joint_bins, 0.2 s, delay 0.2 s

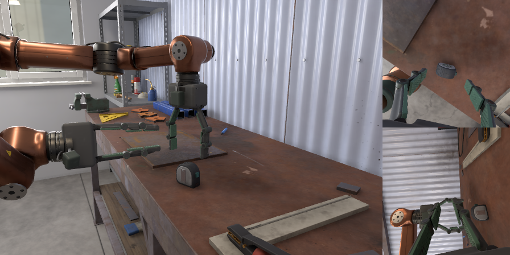R joints 98 25 -125 96 -32 -63 49, 657 169 1075, 78 63 -1, 11 -16 -98, 34. L joints 74 51 -56 53 -100 94 -97, 698 320 1009, 0 0 -100, 93 -37 0, 104. Torso joints 441. Camera 950 -401 1252, -31 92 -23, 95 32 0

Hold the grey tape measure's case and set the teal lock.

128 128 128 128 128 128 128 63 126 127 127 126 127 125 127 166 128
